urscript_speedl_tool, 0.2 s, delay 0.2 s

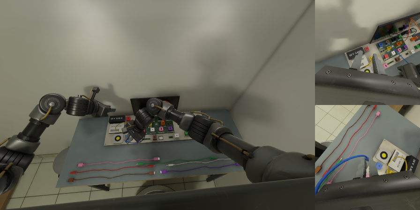R -171 701 293, -53 82 -22, -70 -28 66, 10. L -264 586 434, 32 79 53, 86 0 -51, 30. Base. Head -5 52. Camera 826, 0 79 62, 100 0 0

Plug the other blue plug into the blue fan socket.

speedl(in_tool([0.003, 0.050, 0.000, -0.54, -0.37, 1.36]), a=5) # right
rq_move(255) # right
speedl(in_tool([0.000, 0.000, 0.000, 0.00, 0.00, 0.00]), a=5) # left
rq_move(187) # left
set_base([0.000, 0.000, 0.00])
set_head([0.00, 0.00])
